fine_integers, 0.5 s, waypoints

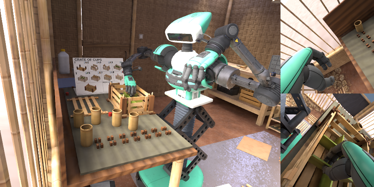R 305 -213 81, 2 -7 -100, 8 99 -7, 0, tips 15 39 123, 21 54 121, 4 55 125, -10 40 66, -21 39 60. L 385 406 335, 0 0 -100, -100 1 0, 24, tips 15 -27 125, 23 -67 125, 6 -66 125, -10 -40 66, -21 -39 59. Base. Camera 870 859 512, -48 -81 -32, -87 49 8
30483,-21291,8082,1234,31175,-1061,12,1491,3926,12339,2113,5403,12137,353,5471,12508,-994,3978,6639,-2149,3888,5984,38524,40580,33532,22068,-22352,-60,2425,1500,-2709,12462,2347,-6657,12515,602,-6612,12511,-1008,-3977,6614,-2108,-3884,5943,0,0,0

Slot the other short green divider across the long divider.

30488,-21298,7706,1239,31160,-1053,0,1440,4846,12046,2085,4849,11879,433,5172,12361,-1001,4031,6616,-2102,3959,5989,38528,40597,33524,22068,-22352,-60,2410,1491,-2720,12461,2341,-6575,12473,604,-6616,12508,-1017,-3995,6649,-2075,-3885,5946,6,13,2
